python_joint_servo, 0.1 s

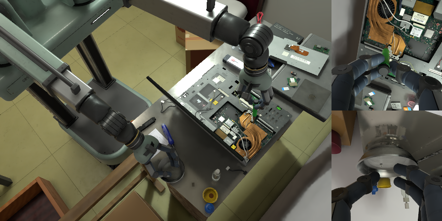R joints -3 69 73 9 -24 -103, 681 -124 36, 70 10 -71, -15 99 -1, 20, tips 0 -19 146, 12 18 147, -12 18 147. L joints 1 89 266 0 -77 5, 789 185 138, 22 1 -98, -97 -10 -22, 6, tips 0 11 145, 12 -12 146, -12 -13 146. Torso joints 636. Camera 864 -259 828, -36 32 -87, 78 62 -10
right.servo_j([-0.048, 1.204, 0.073, 0.160, -0.423, -1.793])
right.gripper.move(0.020)
right.move_thumb(0.000, -0.019, 0.146)
right.move_index(0.012, 0.018, 0.147)
right.move_middle(-0.012, 0.018, 0.147)
left.servo_j([0.019, 1.558, 0.266, -0.003, -1.340, 0.082])
left.gripper.move(0.006)
left.move_thumb(0.000, 0.011, 0.145)
left.move_index(0.012, -0.012, 0.146)
left.move_middle(-0.012, -0.013, 0.146)
torso.move(0.636)

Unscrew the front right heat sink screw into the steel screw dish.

right.move_index(0.012, 0.019, 0.147)
left.servo_j([0.017, 1.558, 0.270, -0.004, -1.339, -0.604])
left.gripper.move(0.000)
left.move_thumb(0.000, -0.005, 0.138)
left.move_index(0.012, -0.001, 0.142)
left.move_middle(-0.012, 0.000, 0.141)
